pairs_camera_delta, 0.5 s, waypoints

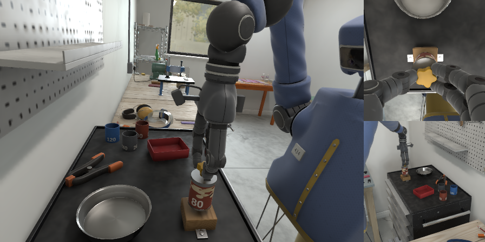R 51 91 435, -10 93 36, -7 -36 93, 20, tips 0 -22 176, 15 20 178, -15 21 178. Camera 385, 10 -93 -36

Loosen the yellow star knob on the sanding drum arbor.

position x=+3 y=-2 z=+0 rotation rx=+6.2 ry=-57.8 rz=-22.6 grip=-15 thumb thumb_x=+0 thumb_y=+16 thumb_z=-7 index index_x=+0 index_y=-12 index_z=-4 middle middle_x=+0 middle_y=-12 middle_z=-4
